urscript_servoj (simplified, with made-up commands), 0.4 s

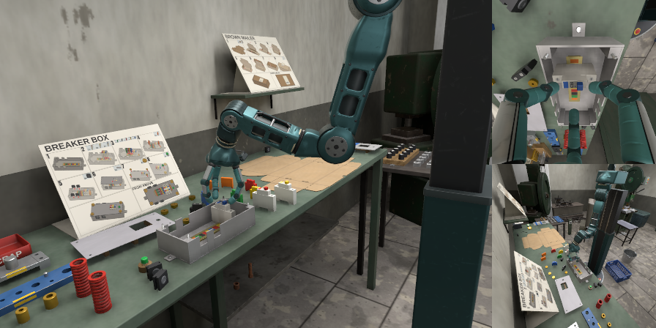R joints -26 8 107 -22 -87 -121, 442 164 96, 2 25 -97, -84 53 13, 54, tips 0 -36 152, 31 18 153, -29 17 152. Torso joints 811. Base. Camera -152 810 433, 58 -77 -27, -80 -59 -6
servoj([-0.4470, 0.1314, 1.8685, -0.3826, -1.5217, -2.1086])
rq_move(162)
set_thumb([0.000, -0.036, 0.152])
set_index([0.031, 0.018, 0.153])
set_middle([-0.029, 0.017, 0.152])
set_torso([0.811])
set_base([0.000, 0.000, 0.0000])

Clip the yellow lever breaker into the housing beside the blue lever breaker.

servoj([-0.2813, 0.0748, 2.0703, -0.2988, -1.6133, -2.2819])
rq_move(146)
set_thumb([0.000, -0.040, 0.152])
set_index([0.035, 0.020, 0.153])
set_middle([-0.034, 0.020, 0.152])
set_base([0.000, 0.000, 0.0006])
